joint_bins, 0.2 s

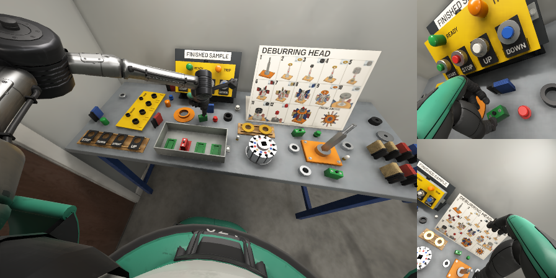R joints 112 54 -49 103 83 -115 43, 424 -246 496, 0 0 -100, 100 0 0, 96, tips 15 -12 123, 21 106 124, 4 106 125, -13 107 122, -28 104 102. L joints 102 28 -117 94 55 -70 102, 570 112 61, 0 0 -100, -91 -41 0, 16, tips 15 -25 124, 16 -68 125, 7 -43 74, -10 -40 66, -22 -40 59. Torso joints 283. Base. Head 9 49. Camera 113 11 488, 58 10 -81, 15 -99 -1

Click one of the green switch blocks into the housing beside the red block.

128 128 128 128 128 128 128 255 128 128 128 128 128 128 128 128 128 128 128 128 128 128 128 125 128 127 128 125 129 131 48 128 130 129 128 126 128 128 128 128 128 128 128 128 128 128 128 128 128 128 128 128
